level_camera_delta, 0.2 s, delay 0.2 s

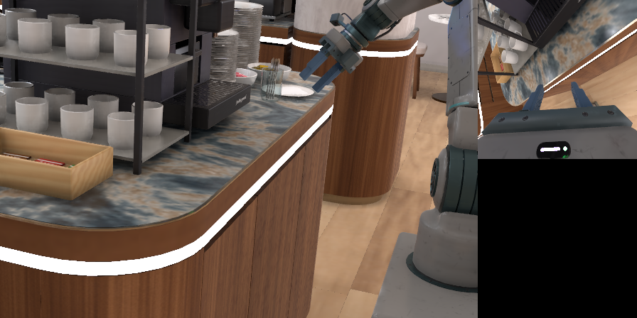R 195 337 1657, -64 76 -7, 58 54 61, 55. Camera 1427, 2 31 95, 100 -7 0

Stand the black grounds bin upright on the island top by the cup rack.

R464502531489522526486
